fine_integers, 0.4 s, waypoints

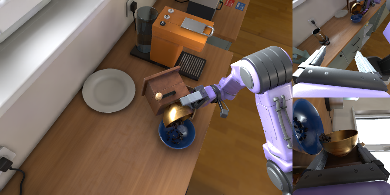R 230 -568 1015, 100 7 -1, -1 16 99, 92. L 410 57 1169, 10 -83 -55, -91 14 -39, 94. Camera 509 -269 1689, -22 -47 -85, -94 34 6
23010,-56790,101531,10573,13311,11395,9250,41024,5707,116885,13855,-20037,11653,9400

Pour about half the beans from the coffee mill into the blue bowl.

23027,-57153,101786,10771,12981,11789,8400,40986,5821,116885,13848,-20024,11662,9400
